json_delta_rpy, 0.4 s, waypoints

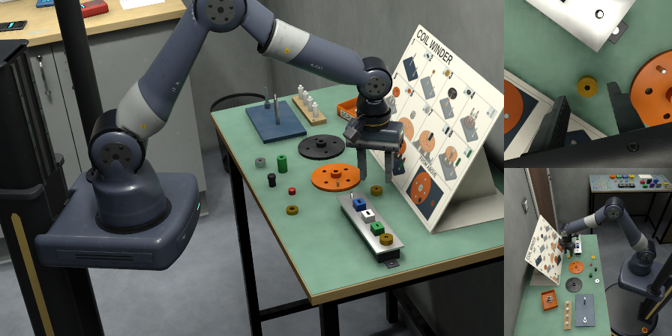R 569 116 48, 0 0 -100, -98 18 0, 43. Base. Camera 694 -1389 968, -22 84 -50, 98 19 -10

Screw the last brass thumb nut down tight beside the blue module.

{"arm": {"position": {"x": 0.6, "y": -0.6, "z": -17.7}, "rotation": {"roll": 0.0, "pitch": 0.1, "yaw": 0.0}, "grip": 0.32}, "base": {"forward": -0.1, "left": -0.1, "turn_left": 0.0}}
